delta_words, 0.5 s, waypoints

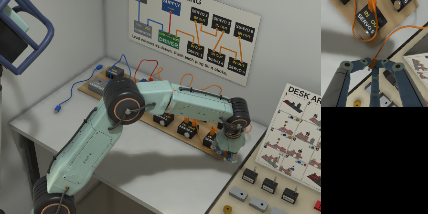R 285 1084 1066, 6 96 27, 97 1 -24, 9, tips 0 -17 146, 7 7 144, -8 7 143. Base. Camera 1152, 3 64 77, 100 -5 0

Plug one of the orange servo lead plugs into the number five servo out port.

R left 13 down 56 near 17 ccw 9 close 9t500507497i500496499m500497500 B500500500
